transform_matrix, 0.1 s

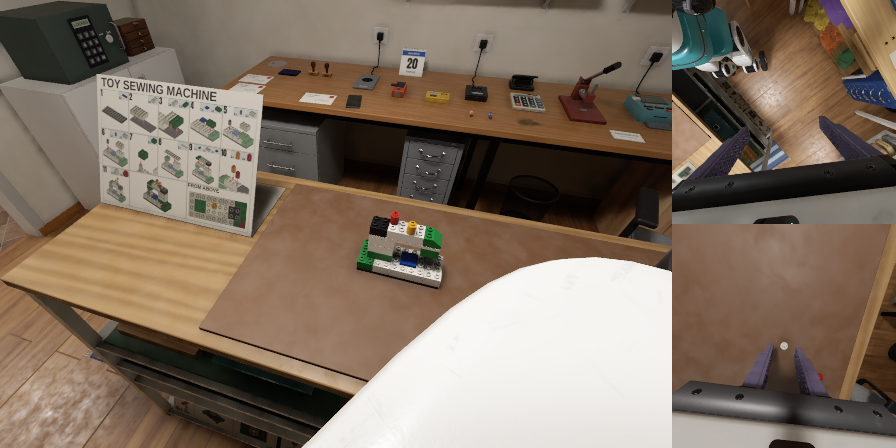R -17 -702 915, 0 0 -100, 49 -87 0, 38. L 332 376 1275, 0 0 -100, 0 100 0, 128. Base. Head -43 43. Camera 131 -56 1372, 54 -50 -68, -68 -73 0
right matrix: 0.870 0.493 0.001 -0.017 0.493 -0.870 -0.002 -0.702 0.000 0.002 -1.000 0.915; gripper: 0.038
left matrix: -1.000 0.000 0.000 0.332 0.000 1.000 0.000 0.376 0.000 0.000 -1.000 1.275; gripper: 0.128
base: 0.000 0.000 0.000
head: -0.748 0.752

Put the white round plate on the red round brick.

right matrix: 0.870 0.492 0.000 -0.016 0.492 -0.870 -0.002 -0.703 -0.001 0.002 -1.000 0.898; gripper: 0.034
